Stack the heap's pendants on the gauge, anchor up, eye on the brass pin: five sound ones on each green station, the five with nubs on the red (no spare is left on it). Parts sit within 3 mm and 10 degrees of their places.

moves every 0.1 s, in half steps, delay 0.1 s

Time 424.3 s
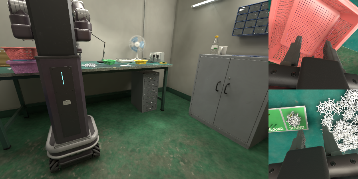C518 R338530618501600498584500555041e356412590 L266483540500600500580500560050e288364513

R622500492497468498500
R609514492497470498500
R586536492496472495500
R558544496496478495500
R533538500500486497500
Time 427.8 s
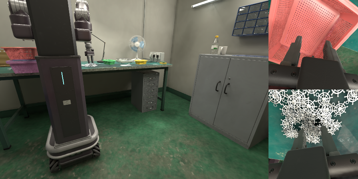C518 R372536617507600495559500581036e374415597 L267483540500600500580500560050e288364513

R501472498
R500484500
hold
hold
hold
R485498496500488500500
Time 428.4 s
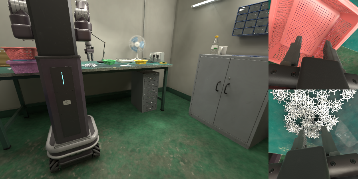C518 R372531617507600495559500581036e375409595 L267483540500600500580500560050e288364513

R464498495499472502500
R432498494498444506500
R405500493497420508500
R393500492497410508500
R389500491498408509500
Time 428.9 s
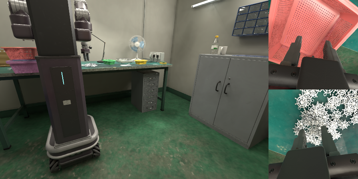C518 R358531616507600496524502597036e365410593 L267483540500600500580500560050e288364513

R389498491498408509500
R390498492498408509500
R390498492498408509500
R390498492500410507500
R400500492501416506500
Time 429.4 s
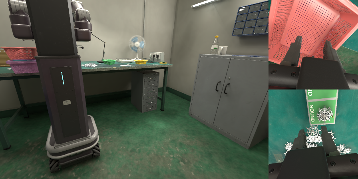C518 R328531614504600498441503581036e349415586 L267483540500600500580500560050e288364513

R415500493501428506500
R442504497501450506500
R471508498501470506500
R491506498500486503500
R500502500
